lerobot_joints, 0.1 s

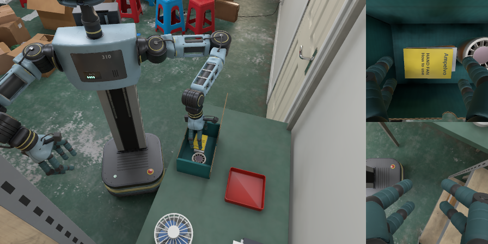R joints 72 38 -53 94 93 -96 53, 503 -103 236, 0 44 -90, 100 0 0, 38, tips 19 -27 131, 19 27 131, -19 27 131, -19 -27 131. L joints 59 94 -71 132 -107 81 15, 352 385 88, 8 16 -98, 91 -42 1, 96, tips 19 57 133, 19 -55 133, -19 -55 133, -19 57 133. Torso joints 674. Base. Camera 957 207 911, -64 11 -76, 15 99 1
{"right_j1.pos": 72.3, "right_j2.pos": 38.0, "right_j3.pos": -53.0, "right_j4.pos": 93.5, "right_j5.pos": 93.5, "right_j6.pos": -95.6, "right_j7.pos": 52.5, "right_grip.pos": 34, "right_thumb_x.pos": 18.6, "right_thumb_y.pos": -27.1, "right_thumb_z.pos": 131.0, "right_index_x.pos": 18.6, "right_index_y.pos": 27.2, "right_index_z.pos": 131.0, "right_middle_x.pos": -18.6, "right_middle_y.pos": 26.8, "right_middle_z.pos": 131.4, "right_ring_x.pos": -18.6, "right_ring_y.pos": -26.8, "right_ring_z.pos": 131.4, "left_j1.pos": 58.5, "left_j2.pos": 94.4, "left_j3.pos": -71.1, "left_j4.pos": 131.5, "left_j5.pos": -106.8, "left_j6.pos": 81.1, "left_j7.pos": 14.9, "left_grip.pos": 86, "left_thumb_x.pos": 18.6, "left_thumb_y.pos": 56.7, "left_thumb_z.pos": 132.9, "left_index_x.pos": 18.6, "left_index_y.pos": -55.1, "left_index_z.pos": 133.3, "left_middle_x.pos": -18.6, "left_middle_y.pos": -55.0, "left_middle_z.pos": 133.3, "left_ring_x.pos": -18.6, "left_ring_y.pos": 56.5, "left_ring_z.pos": 132.7, "t1.pos": 673.6, "forward.pos": 0.0, "left.pos": 0.0, "turn_left.pos": 0.0}

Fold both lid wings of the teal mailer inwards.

{"right_j1.pos": 72.2, "right_j2.pos": 38.0, "right_j3.pos": -53.1, "right_j4.pos": 93.4, "right_j5.pos": 93.4, "right_j6.pos": -95.4, "right_j7.pos": 52.4, "right_grip.pos": 34, "right_thumb_x.pos": 18.6, "right_thumb_y.pos": -27.1, "right_thumb_z.pos": 131.0, "right_index_x.pos": 18.6, "right_index_y.pos": 26.9, "right_index_z.pos": 131.4, "right_middle_x.pos": -18.6, "right_middle_y.pos": 27.1, "right_middle_z.pos": 131.4, "right_ring_x.pos": -18.6, "right_ring_y.pos": -27.2, "right_ring_z.pos": 131.4, "left_j1.pos": 63.6, "left_j2.pos": 95.5, "left_j3.pos": -64.3, "left_j4.pos": 133.1, "left_j5.pos": -97.5, "left_j6.pos": 89.2, "left_j7.pos": 9.1, "left_grip.pos": 93, "left_thumb_x.pos": 18.6, "left_thumb_y.pos": 59.9, "left_thumb_z.pos": 131.4, "left_index_x.pos": 18.6, "left_index_y.pos": -59.9, "left_index_z.pos": 131.2, "left_middle_x.pos": -18.6, "left_middle_y.pos": -60.0, "left_middle_z.pos": 131.8, "left_ring_x.pos": -18.6, "left_ring_y.pos": 60.1, "left_ring_z.pos": 131.1, "t1.pos": 673.6, "forward.pos": 0.1, "left.pos": -0.1, "turn_left.pos": 0.0}
